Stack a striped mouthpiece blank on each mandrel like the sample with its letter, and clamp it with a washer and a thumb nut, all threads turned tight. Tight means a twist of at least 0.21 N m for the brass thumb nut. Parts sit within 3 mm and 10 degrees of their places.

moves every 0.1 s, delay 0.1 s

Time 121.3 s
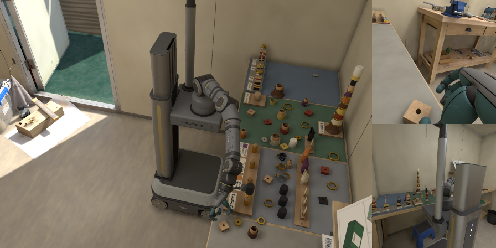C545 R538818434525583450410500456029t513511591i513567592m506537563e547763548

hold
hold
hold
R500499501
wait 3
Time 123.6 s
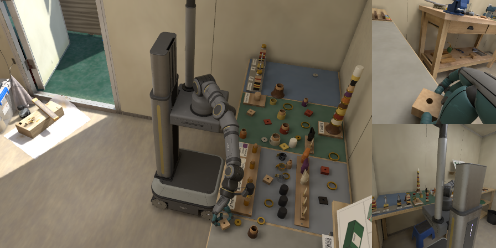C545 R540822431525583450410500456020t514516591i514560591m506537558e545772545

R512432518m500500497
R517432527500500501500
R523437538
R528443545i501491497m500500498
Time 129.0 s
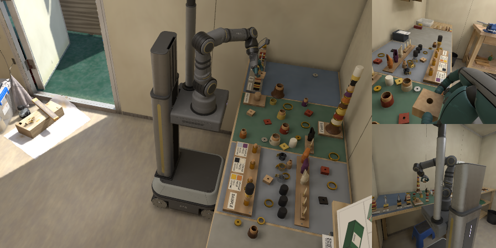C545 R599767614552583479458504409020t513517591i514560592m506538552e520715602

R535513560501491500500
R528515563501491499500
R518516566501493499500
R510518567501494499500e525514541
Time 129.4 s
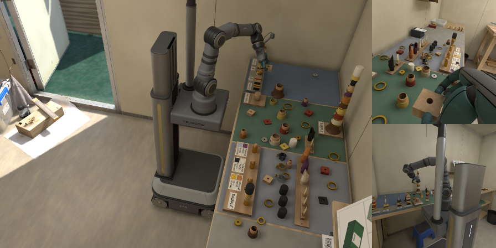C545 R612772637554583485468504405020t513517591i514560592m506538552e534715617

R502520568501495500500e515517548
R495522566e503521553
R488524562e494524554
R485527556501498499500e489526550
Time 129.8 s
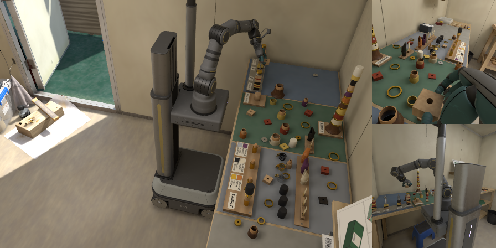C545 R612780662555583488473504404020t513517591i514560592m506538552e541721634

R486527542e488523540
R490524527e489518528
R495516512
R499507503500500500500
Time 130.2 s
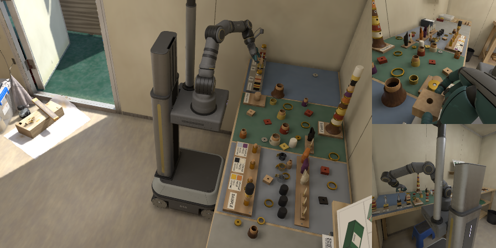C545 R608789676556582489474505404020t513517591i514560592m506538552e537730649

hold
hold
hold
R505500503500501500500
R509500507500502500500
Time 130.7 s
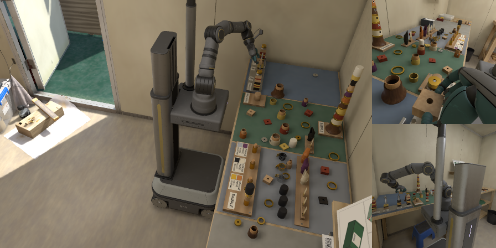C545 R608790677556582489474505404020t513517591i514560592m506538552e537731651

R512501510500502500500t501507497
R511503509500502500500
R507505505
R504507502
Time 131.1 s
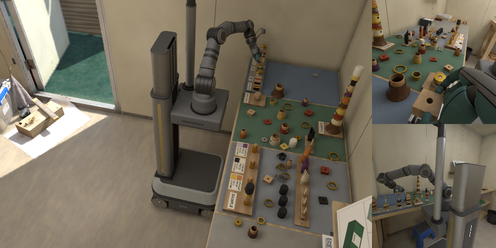C545 R611791680555582487471504404020t514517591i514560592m506538552e540736655

R501508500
R501511499
R500513499
R500514498
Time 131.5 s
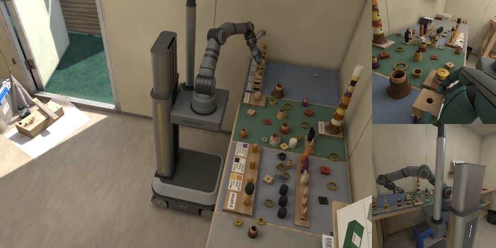C545 R612795681555582487471504404020t514517591i514560592m506538552e541737656

R500510498
R500505498
hold
hold
